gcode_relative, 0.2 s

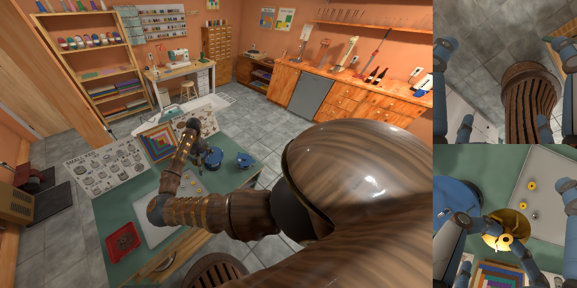R 646 -299 1037, -1 0 -100, 39 92 0, 22, tips 0 -19 167, 115 0 177, 1 23 167, -116 0 176. L 50 563 866, 0 0 -100, 97 23 0, 195, tips 0 110 179, 110 0 179, 0 -110 179, -110 0 179. Base. Head -36 46. Camera 98 -45 1792, 56 -41 -72, -59 -81 0

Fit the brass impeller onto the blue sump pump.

T1 G91 G1 X17.2 Y-45.5 Z2.4 A-0.1 B0.1 C-1.3 S7.4
